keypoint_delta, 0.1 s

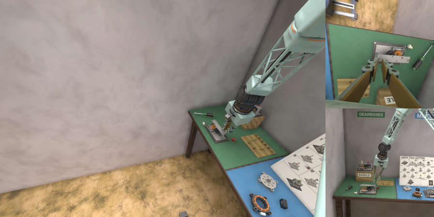R 434 652 576, 8 97 24, -22 -21 95, 14. Camera 1598, 0 63 77, 100 0 0

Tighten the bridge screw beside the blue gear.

R504495517496502471484510469
